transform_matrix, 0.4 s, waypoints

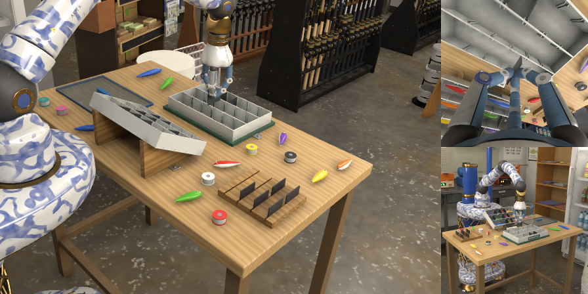R 622 -24 105, -1 0 -100, 0 -100 0, 0, tips 0 -9 146, 6 4 146, -5 4 146. Base. Camera -226 -800 647, 64 56 -53, 68 -73 6
matrix: 1.000 -0.004 -0.007 0.622 -0.004 -1.000 0.003 -0.024 -0.007 -0.003 -1.000 0.105; gripper: 0.000; thumb: 0.000 -0.009 0.146; index: 0.006 0.004 0.146; middle: -0.005 0.004 0.146
base: 0.000 0.000 0.000

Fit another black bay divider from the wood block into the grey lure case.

matrix: 1.000 -0.011 -0.001 0.669 -0.011 -1.000 0.009 0.038 -0.001 -0.009 -1.000 0.092; thumb: 0.000 0.002 0.141; index: -0.005 -0.003 0.138; middle: 0.007 -0.004 0.138
